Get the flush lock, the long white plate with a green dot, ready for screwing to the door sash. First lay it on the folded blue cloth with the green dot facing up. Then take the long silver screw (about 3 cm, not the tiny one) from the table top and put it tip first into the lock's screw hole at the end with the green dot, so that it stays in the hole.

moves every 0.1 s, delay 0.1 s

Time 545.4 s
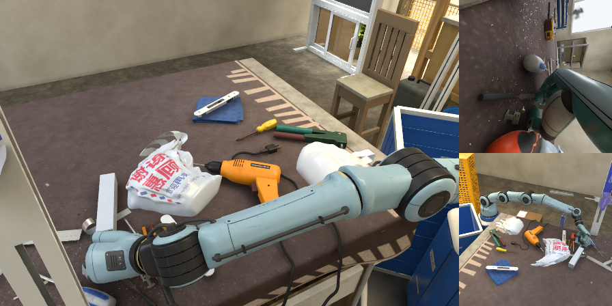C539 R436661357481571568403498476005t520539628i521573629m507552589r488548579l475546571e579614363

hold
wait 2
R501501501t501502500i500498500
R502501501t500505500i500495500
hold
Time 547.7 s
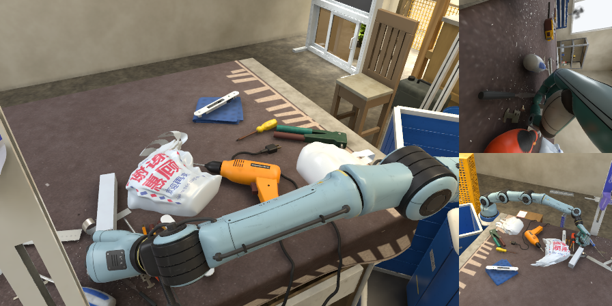C539 R436661357481571568403498476000t521545628i523565630m508553577r488549569l474548563e579613363

R501497500m500500499r500502499l500501499
R501493500
R502487500i500497499
R504479501t500503499i500498499m500500501r500500501l501499501
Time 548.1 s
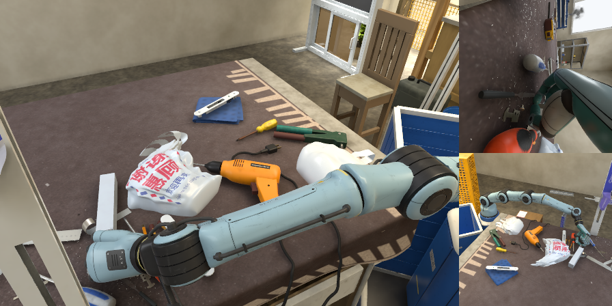C539 R437659357481570568403498476000t521545628i522565630m508553577r488550568l474549562e579612363

R507475501m500500503r500499502l501499502
R511473502r500499502l501499502
R514474502m500500503r500499502
R514478502
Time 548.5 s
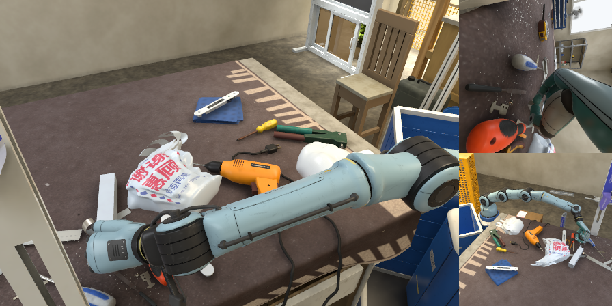C539 R439652357481570568403498476000t520546628i522565630m508553580r489549571l475548564e582605364

R513483502
R509490502
hold
hold
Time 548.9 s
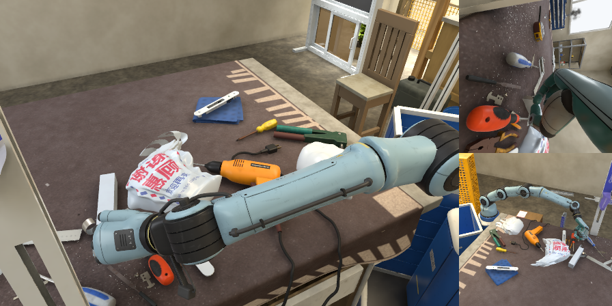C539 R442648358481570568403498475000t520546628i522565630m508553580r489549571l475548564e585598364

R501499500
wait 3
R501494504499501500500
R502488509497501501500
R504478515495503501500
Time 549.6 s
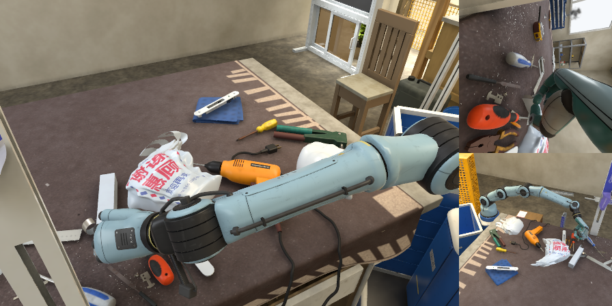C539 R443647358481571568403498476000t520546628i522565630m508553580r489549571l475548564e585597365

R505471521493504501500
R507464526491505501500
R508457533489506501500
R511453543486507502500
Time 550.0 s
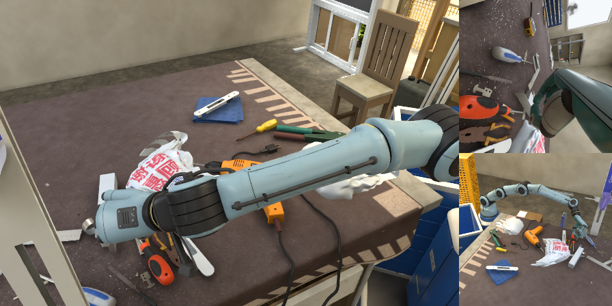C539 R444638365483575564402495480000t520546628i522565630m508553580r489549571l475548564e588590370

R513452551484509502500
R516457562481511503500
R517465567479512503500
R518477573478512503500
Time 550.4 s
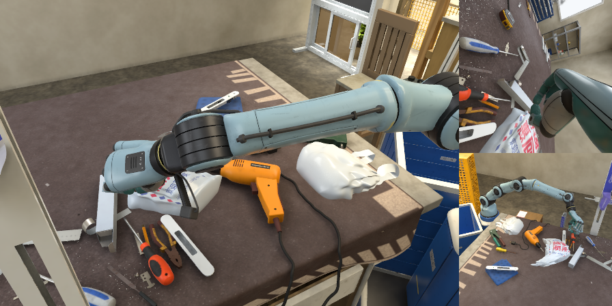C539 R448625380487585551401490491000t520546628i522565630m508553580r489549571l475548564e593578381

R519486575478512502500
R520493577477513502500
R521496577477513503500
R521497578477513503500
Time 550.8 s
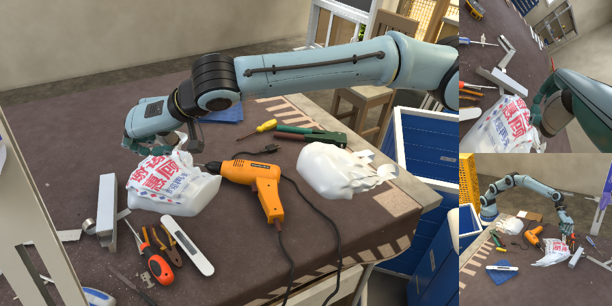C539 R454621402490594531401487507000t520546628i522565630m508553580r489549571l475548564e600569395

R521498578477513503500
R521499578478513503500
R521500578478513503500
R521501578478513503500
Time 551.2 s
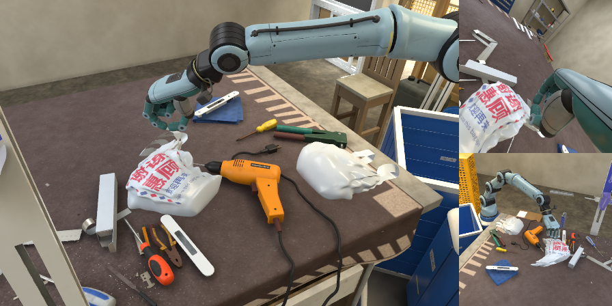C539 R460621425490599509404488524000t520546628i522565630m508553580r489549571l475548564e605564409

R521503578478512503500
R521506578479512502500
R521507577480512503500
R521509577481511503500
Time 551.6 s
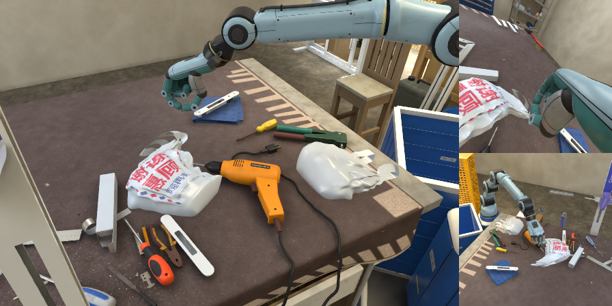C539 R466622448487598487408492538000t520546628i522565630m508553580r489549571l475548564e609563422

R521512577481511503500
R521515576482510502500
R521517575483510502500
R521520574484509502500
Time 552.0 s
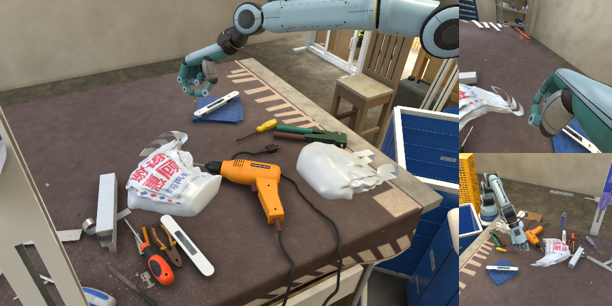C539 R472625471482593469413499550000t520546628i522565630m508553580r489549571l475548564e611566435

R521523574485509502500
R520524573486508502500
R520526572486508502500
R519525569487508502500
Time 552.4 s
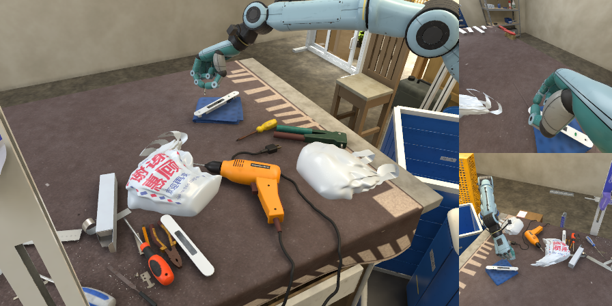C539 R478632493477587457418506557000t520546628i522565630m508553580r489549571l475548564e611572449

R518525565488507502500
R516527555490506502500
R513530544491505501500
R509531530
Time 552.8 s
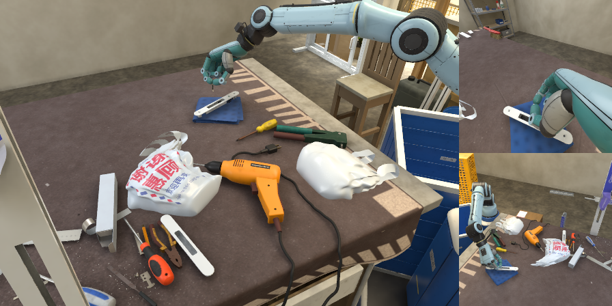C539 R483640512472581448422512562000t520546628i522565630m508553580r489549571l475548564e611581461

R505529518
R502523509499501501500
R501516503
R501510501
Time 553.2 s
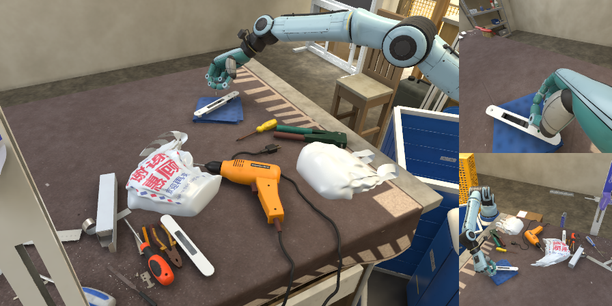C539 R484648518470578445423515563000t520546628i522565630m508553580r489549571l475548564e610585464

hold
hold
hold
hold
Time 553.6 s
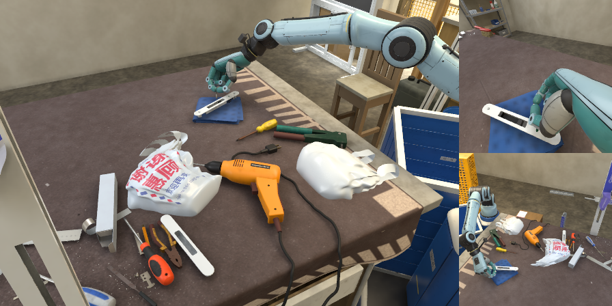C539 R484650518470578445424514563000t520546628i522565630m508553580r489549571l475548564e610585464

R500500500
R500502500
R500503500
R500504500
R500504500
R500504500
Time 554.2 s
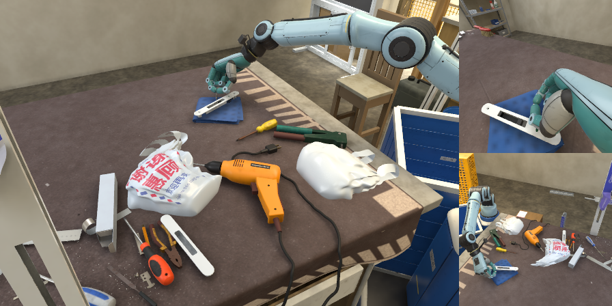C539 R484651518470578445424514563000t520546628i522565630m508553580r489549571l475548564e610586464

hold
R500500500
hold
hold
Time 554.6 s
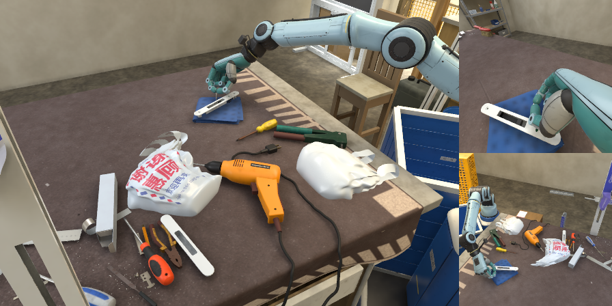C539 R484651518470578445424514563000t521546628i522565630m508553580r489549571l475548564e610586465

hold
hold
hold
R500500499501500499500
R500500499506499497500
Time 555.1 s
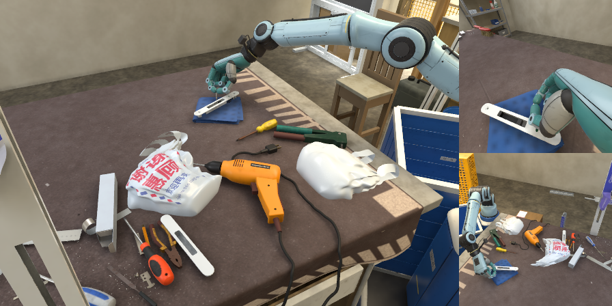C539 R484651518470578445424514563000t521546628i522565630m508553580r489549571l475548564e610586464

R499500498512497495500
R499500498518496493500
R499500498521495492500
R499500498523495492500
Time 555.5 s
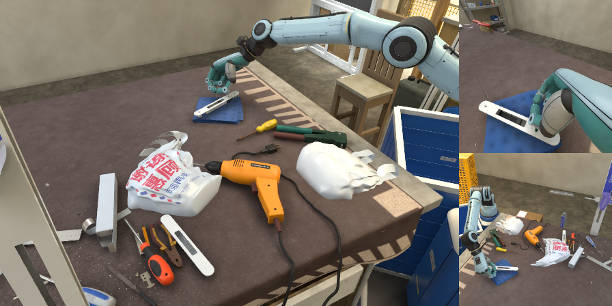C539 R484651518475586455422510562000t521546628i522565630m508553580r489549571l475548564e609583461

R499500498523495492500t500503498l500500501
R499500497523495492500
R499500497523495491500t500504498i500497499m500500499r499501499l500500499
R499500497523495491500t501504498m500500498r499501498
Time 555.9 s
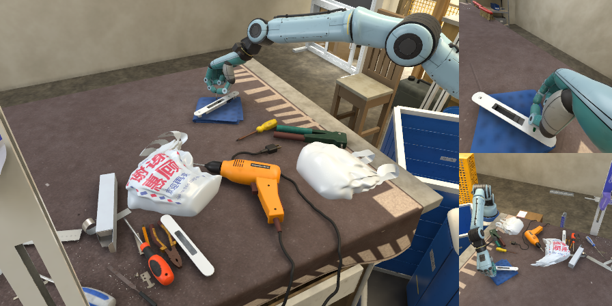C539 R485651519484596476420502560000t521546628i522565630m508553580r489549571l474548565e608580455

R499500497524495491500m500500497l500501498
R499500497524495492500r500501498
R498500496524495492500t500504498
R499501496523495492500
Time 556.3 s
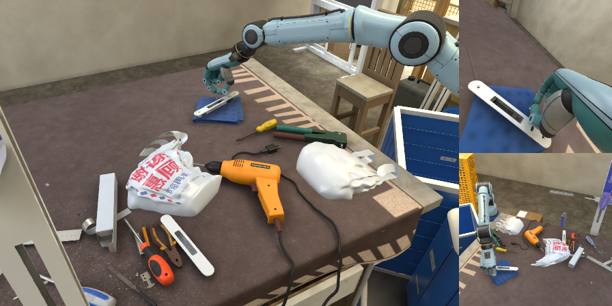C539 R485651519494600499417495555000t521546628i522565630m508553578r488550569l474549563e607577449

R498501496523495492500
R499501497523495492500
R499501496522495492500
R499501498517497494500
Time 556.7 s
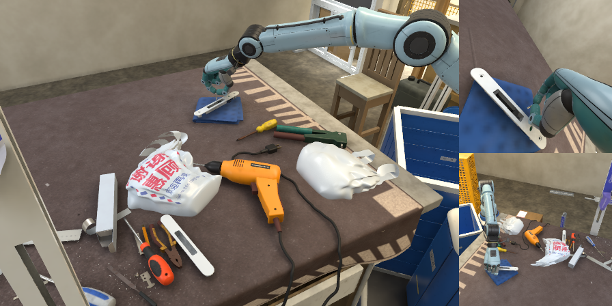C539 R485651519501597523413489548000t521546627i522565630m508553577r488550569l474549563e606575444

hold
R500498500
R500493500
R500485500
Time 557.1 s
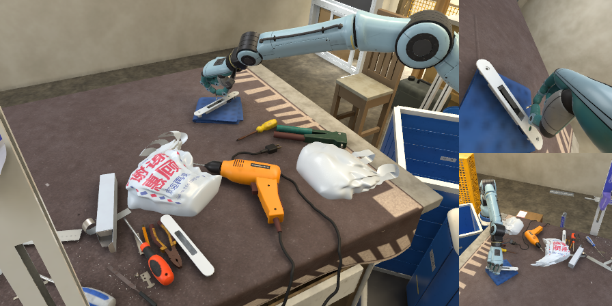C539 R484651519504594534412487545000t521546627i522565630m508553577r488550569l474549563e606575442

R501477500t500502500l501500500
R503472501498500500500t500500501m500500501r500499501l501499501
R506471502495500500500m500500502r500499502
R511477504490500501500m500500503r500499502l501499502
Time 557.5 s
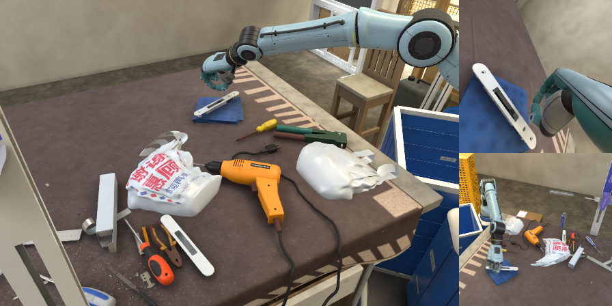C539 R485644519504594534412488545000t521547627i522565631m508552578r488550569l474548563e607573441

R516487506485501502500
R520494508482501503500
R521498507480501503500
R520498507481501503500
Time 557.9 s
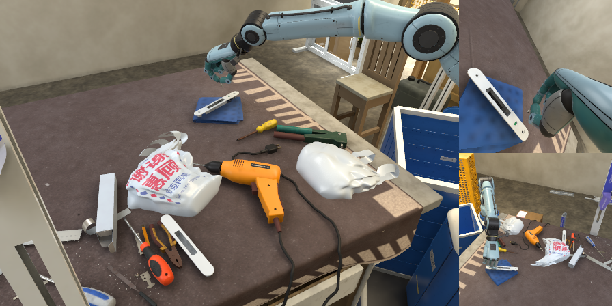C539 R489640520503598520412493548000t521547628i522565631m508552580r488549571l475548565e611571445

R518499506483501503500t500502499i501496498
R515500505485501502500m500500499l500500499
R512500504488500502500t500503499r500501499l500501499
R510500504490500501500t499501500
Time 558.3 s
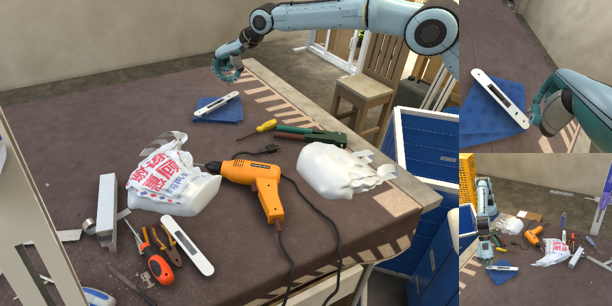C539 R495640521500600502413499549000t521547627i522565631m508552580r488549571l475548564e614570450

R507500503493500501500
Rm500500501r500499501l501500501
R503500501
hold
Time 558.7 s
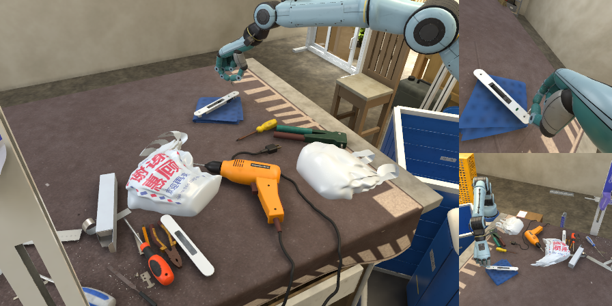C539 R497640522499600495413502549000t520547627i522565631m508552580r488549571l475548564e615571452

R501500500
hold
hold
R501500499500500501500
R502500499501500502500
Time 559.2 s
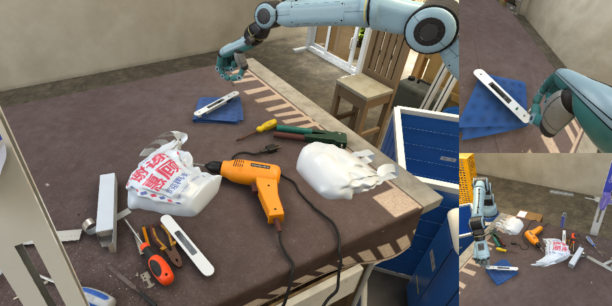C539 R497640522499600495413502549000t520547627i522565631m508552580r488549571l475548565e615571452

R503501498502500504500
R503501498503500506500
R503501497504500507500
R504502497504500509500
